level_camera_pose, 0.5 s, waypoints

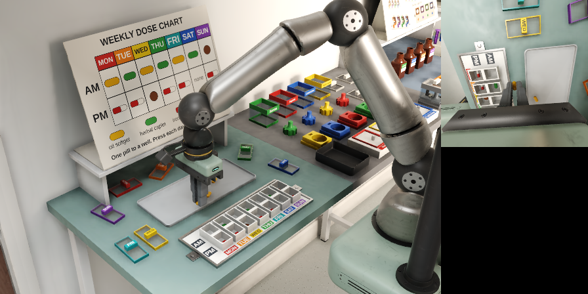R -53 698 951, 0 100 0, -68 0 74, 8. Base. Camera 1616, 0 51 86, 100 1 0
R487675488500600500432500574008 B500500500

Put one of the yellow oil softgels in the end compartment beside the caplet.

R493679473500600500430500572006
